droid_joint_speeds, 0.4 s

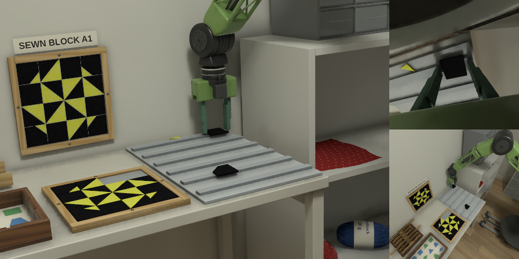R joints 16 53 84 0 43 21, 950 -252 23, 1 0 -100, -60 -80 -1, 57. Torso joints 607. Base. Camera 241 1071 442, 49 -83 -27, -87 -49 -5

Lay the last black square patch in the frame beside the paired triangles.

[0.00, 0.00, 0.00, 0.00, -0.01, 0.00, 0.57, 0.000, 0.000, 0.000, 0.000]
